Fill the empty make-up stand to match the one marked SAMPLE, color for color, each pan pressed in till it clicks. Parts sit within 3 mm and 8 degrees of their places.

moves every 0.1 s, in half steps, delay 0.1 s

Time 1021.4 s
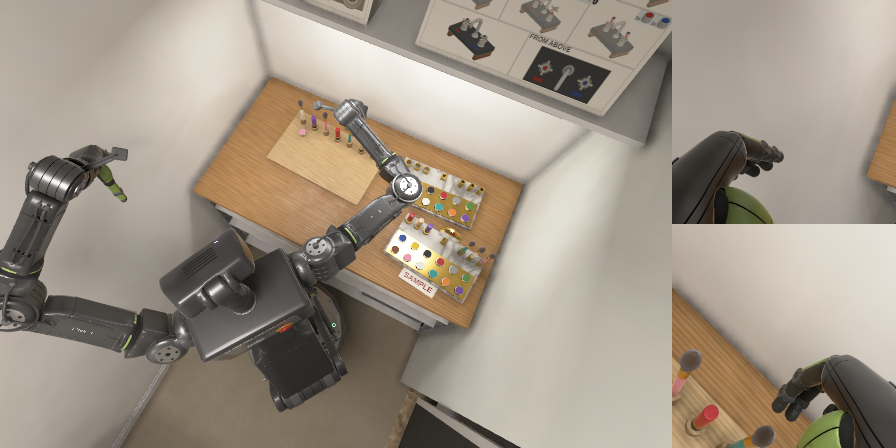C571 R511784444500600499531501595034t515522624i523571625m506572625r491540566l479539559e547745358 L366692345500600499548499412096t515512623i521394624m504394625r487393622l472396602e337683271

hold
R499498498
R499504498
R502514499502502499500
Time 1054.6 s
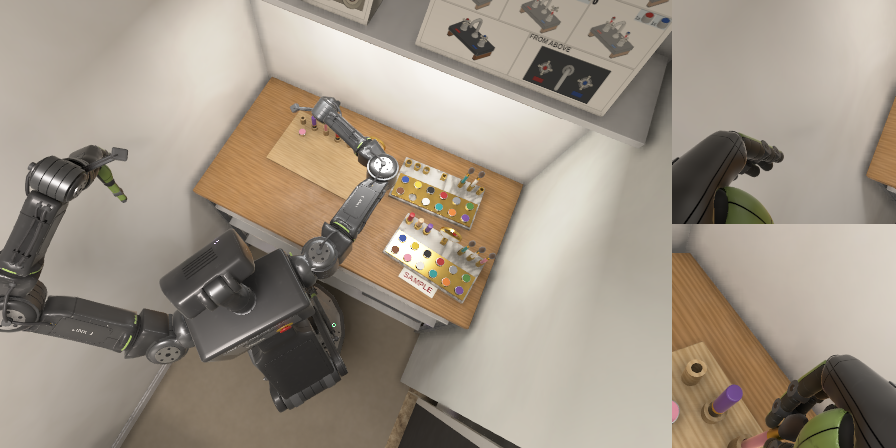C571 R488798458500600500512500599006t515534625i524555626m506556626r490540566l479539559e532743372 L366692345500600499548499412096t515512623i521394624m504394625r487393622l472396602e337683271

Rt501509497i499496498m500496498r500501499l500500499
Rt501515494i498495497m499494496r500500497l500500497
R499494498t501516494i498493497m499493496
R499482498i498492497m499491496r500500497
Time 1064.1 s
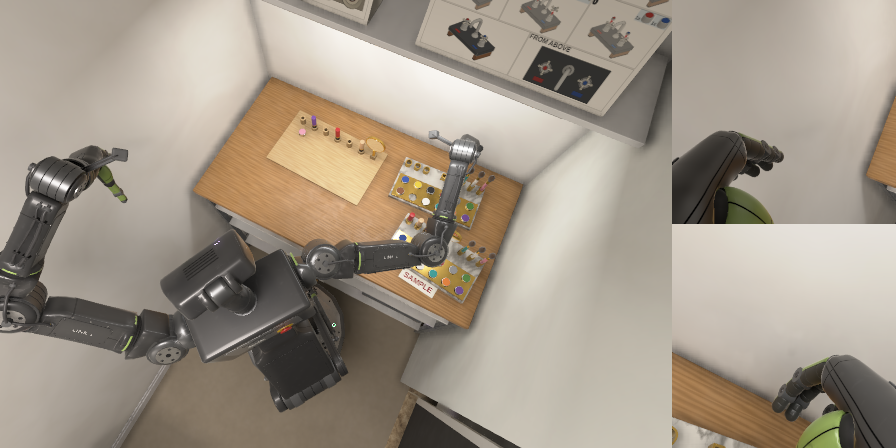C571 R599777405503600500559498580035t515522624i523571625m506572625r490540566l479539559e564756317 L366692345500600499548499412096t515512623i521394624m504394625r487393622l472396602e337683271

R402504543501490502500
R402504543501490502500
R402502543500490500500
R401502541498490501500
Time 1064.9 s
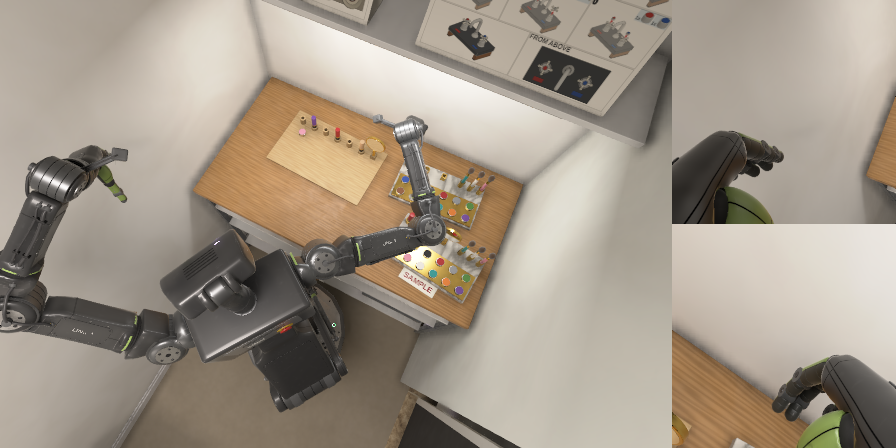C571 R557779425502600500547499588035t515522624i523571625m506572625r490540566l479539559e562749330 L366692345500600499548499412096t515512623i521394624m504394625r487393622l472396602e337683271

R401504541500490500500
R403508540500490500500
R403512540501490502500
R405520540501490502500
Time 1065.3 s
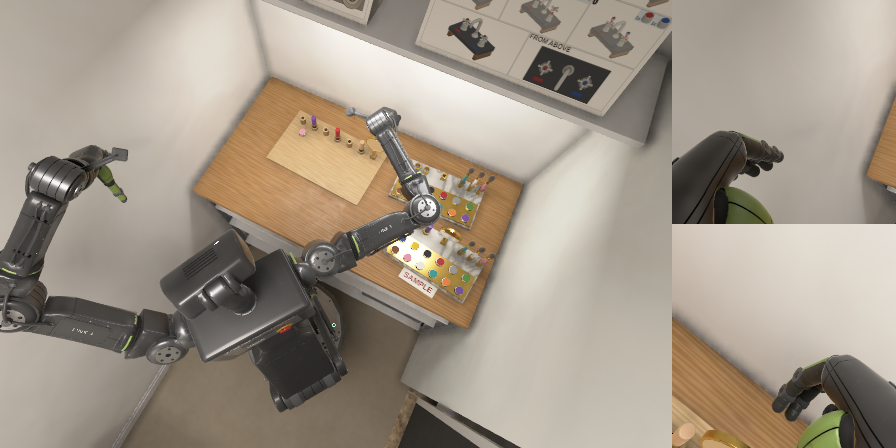C571 R536781435501600500541500591035t515522624i523571625m506572625r490540566l479539559e557742343 L366692345500600499548499412096t515512623i521394624m504394625r487393622l472396602e337683271

R407528539502492501500
R410540536502492501500e455474555
R414548535501492502500
R422548533500494500500
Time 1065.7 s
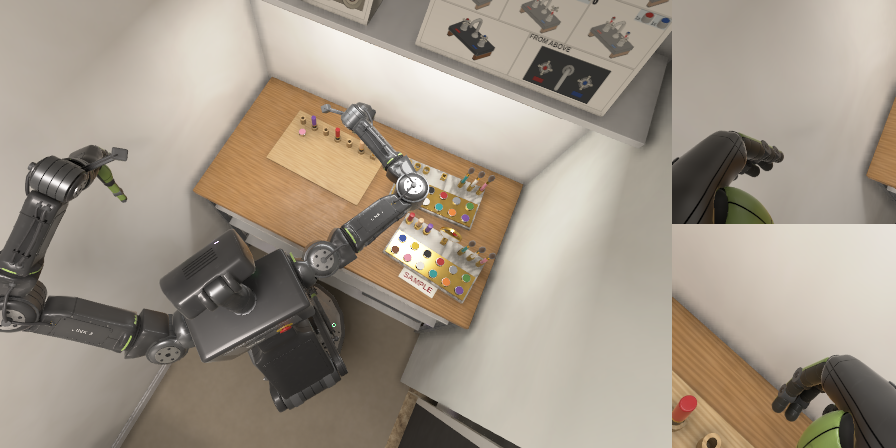C571 R515789444500600500535500594035t515522624i523571625m506572625r490540566l479539559e549737356 L366692345500600499548499412096t515512623i521394624m504394625r487393622l472396602e337683271

R432552526500496500500
R451540519
R470524510
R486508502
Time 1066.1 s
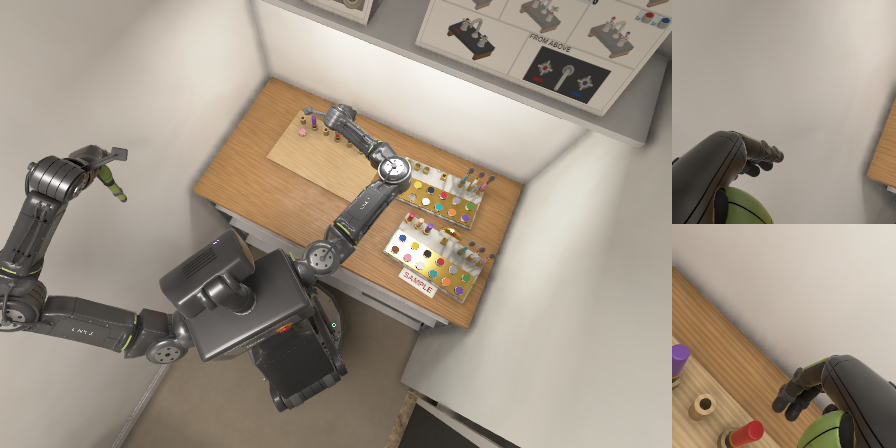C571 R501799450500600499532501595035t515522624i523571625m506572625r490540566l479539559e539734366 L366693345500600499548499412096t515512623i521394624m504394625r487393622l472396602e337683271

hold
hold
R499496498
R498498499
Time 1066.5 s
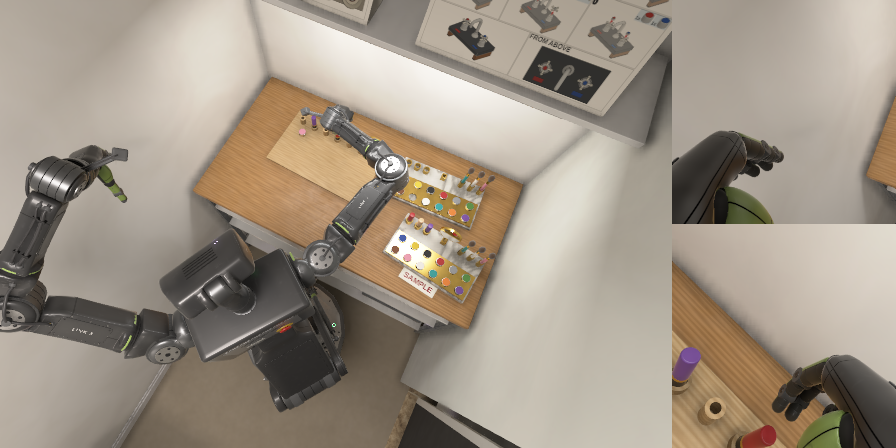C571 R500801451500600500532500595035t515522624i523571625m506572625r490540566l479539559e537734367 L366692345500600499548499412096t515512623i521394624m504394625r487393622l472396602e337683271

R497508497
R499518496
R499526496
R499526498502500499500
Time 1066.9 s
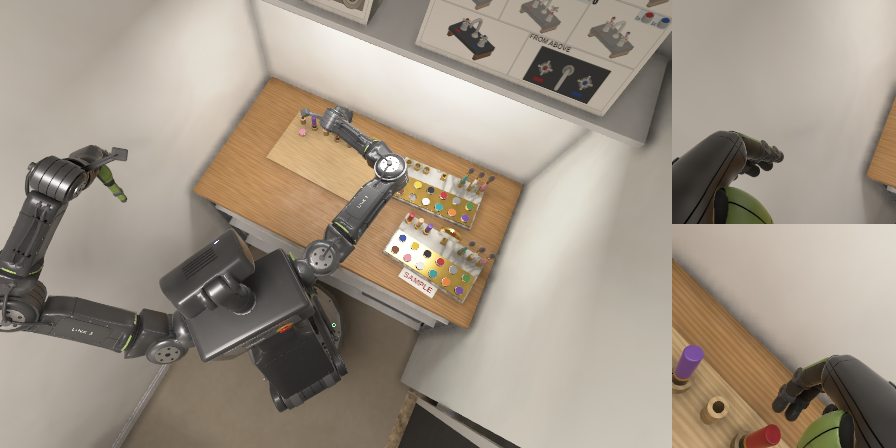C571 R499803451500600500532500595035t515522624i523571625m506572625r490540566l479539559e537735368 L366692345500600499548499412096t515512623i521394624m504394625r487393622l472396602e337683271

R499516496
hold
hold
R499496498
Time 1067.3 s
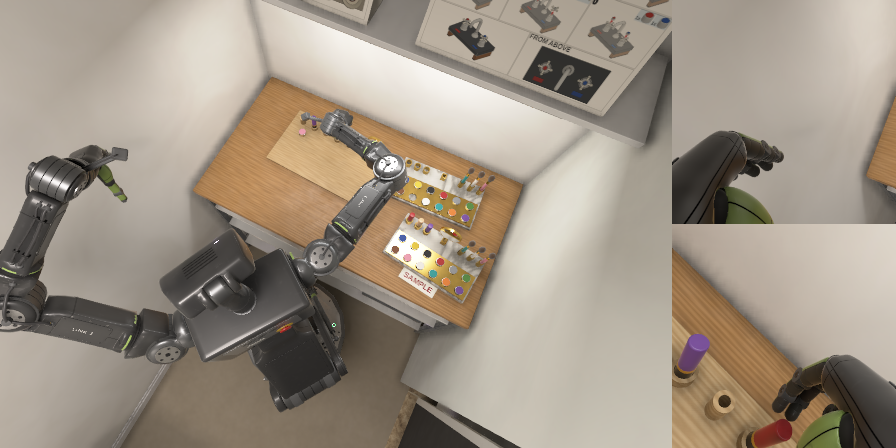C571 R499807451500600500532500595035t515522624i523571625m506572625r490540566l479539559e537736368 L366692345500600499548499412096t515512623i521394624m504394625r487393622l472396602e337683271

Rt500506500i500495500m500494500
Rt500512500i500489500m500488500
Rt500512500i500489500m500488500
Rt500504499i500497500m500498499
Rt501506498i500498499m500497498r500500499
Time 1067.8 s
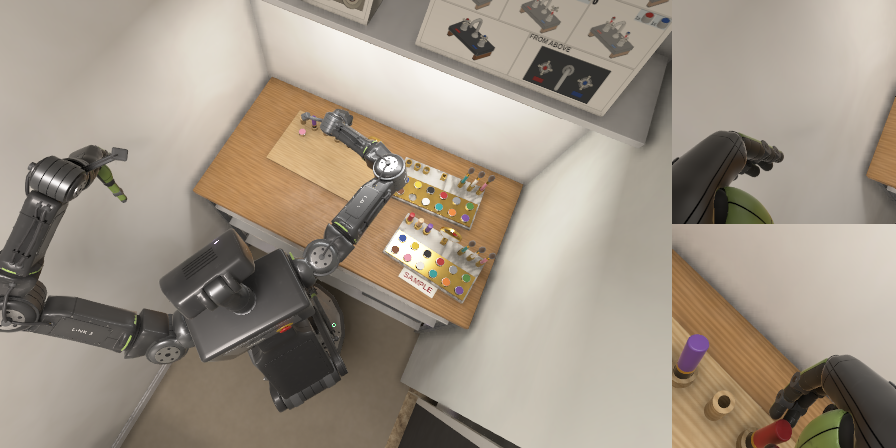C571 R499807451500600500532500595016t515531625i524562625m506562626r490540566l479539559e537736368 L366692345500600499548499412096t515512623i521394624m504394625r487393622l472396602e337683271

Rt501512496i499495498m500494497r500500497l500500498
Rt502519493i499491497m500490496l501500497
Rt501517494r500500497
R499494496r500500497l501501497
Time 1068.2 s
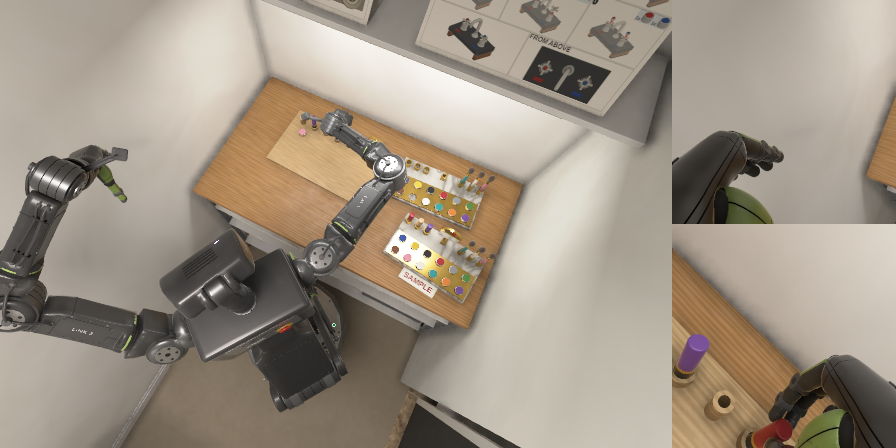C571 R499807451500600500532500595011t515534623i523560625m506561624r490540564l479539558e537736368 L366692345500600499548499412096t515512623i521394624m504394625r487393622l472396602e337683271

R499482496r500500497
R503464497r500500497l500500498
R526444495500502500500r500500497l500500498
R551432491
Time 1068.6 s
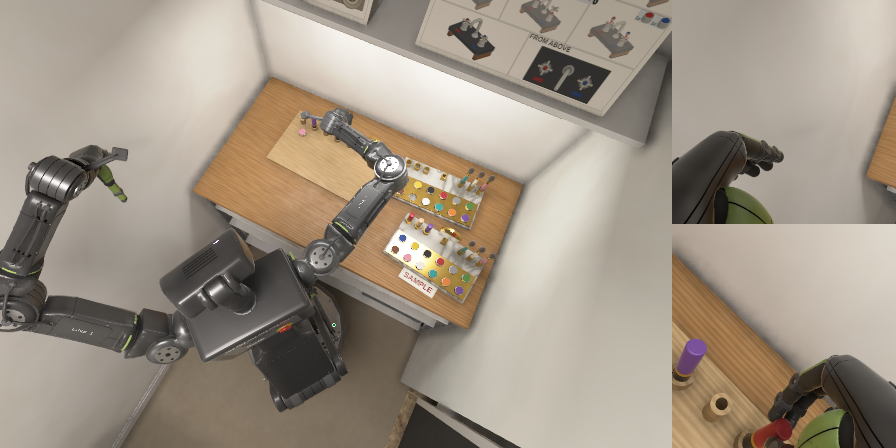C571 R500804451500600501532499595011t516535623i524560624m507561624r490540560l479539555e537736368 L366692345500600499548499412096t515512623i521394624m504394625r487393622l472396602e337683271

R575430486500504500500
R589436483r500501498l500501498
R595446477500504500500
R598460472500504500500
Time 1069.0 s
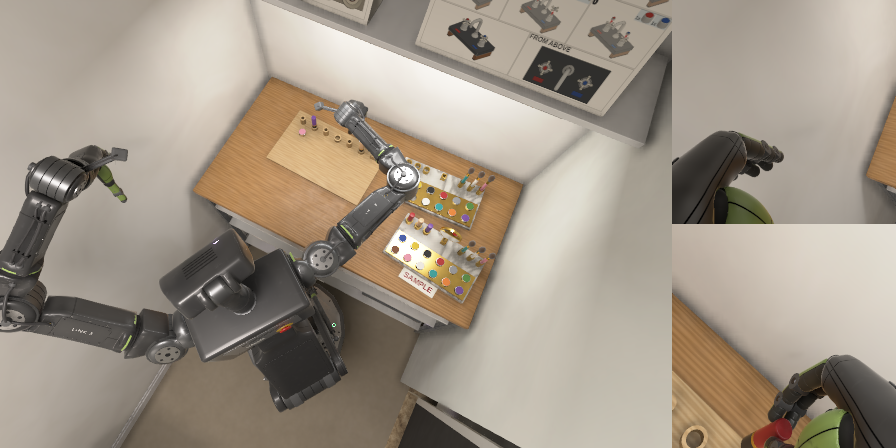C571 R514790449500600501534499594011t516535623i524560624m507561624r491540558l479540553e546736359 L366692345500600499548499412096t515512623i521394624m504394625r487393622l472396602e337683271

R599478468500506500500r499501499l500501499
R602492463500506500500
R600508455499506498500
R597522452r500502499l500501500e529536438
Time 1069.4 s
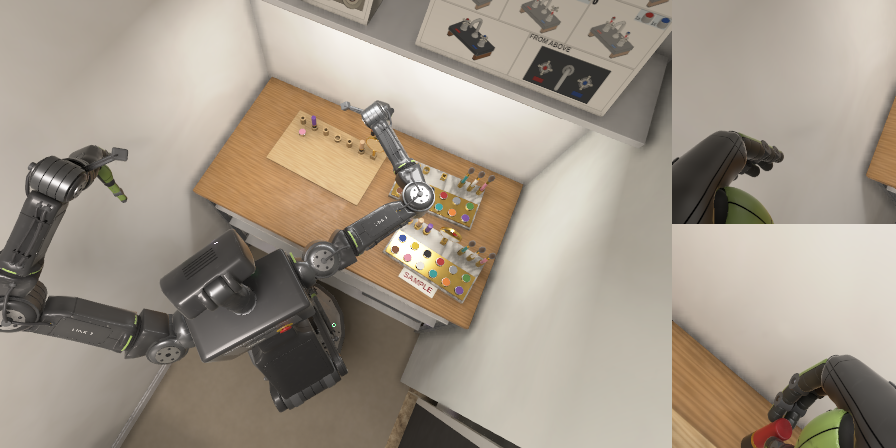C571 R533785443500600501537500593011t516535623i524560624m507561624r490541557l478541551e555740347 L366692345500600499548499412096t515512623i521394624m504394625r487393622l472396602e337683271

R591530447500504500500e527542437
R587534444500506500500
R580536444
R573532446500504500500
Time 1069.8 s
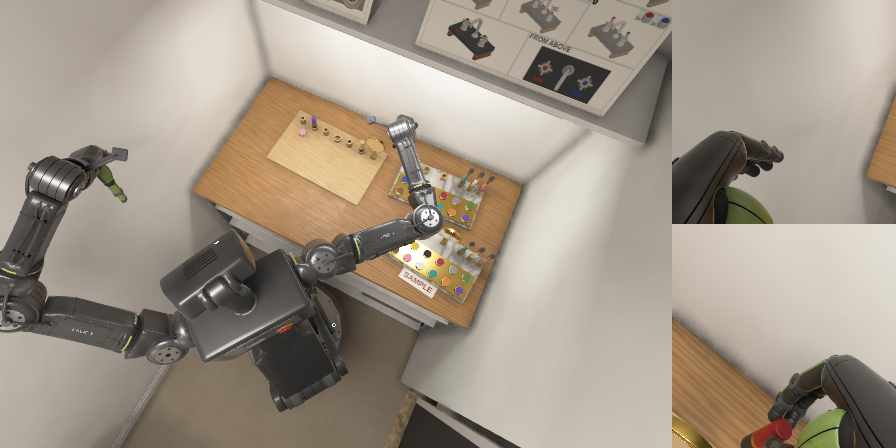C571 R556791431500600500541500591011t516535623i524560624m507561624r490543556l478542551e561748333 L366692345500600499548499412096t515512623i521394624m504394625r487393622l472396602e337683271

R552522455
R532512471
R513504486
R503500495
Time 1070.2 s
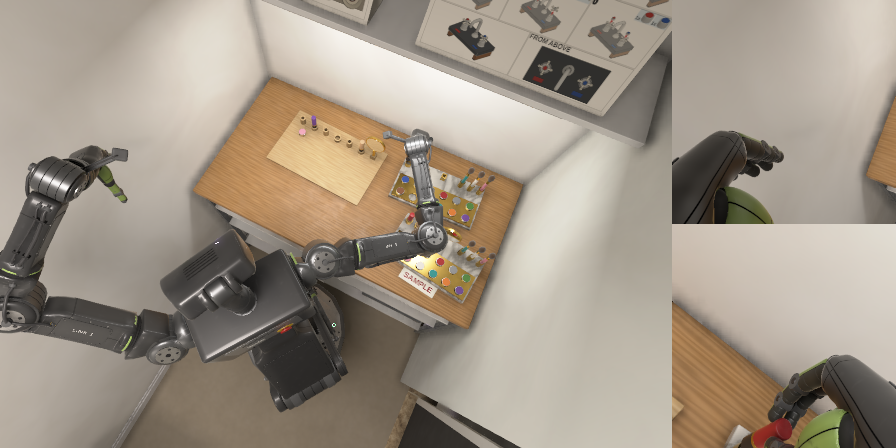C571 R568797422500600500543500590011t516535623i524560624m507561624r490543556l478542551e563753323 L366692345500600499548499412096t515512623i521394624m504394625r487393622l472396602e337683271

hold
hold
hold
R499500496e499508502
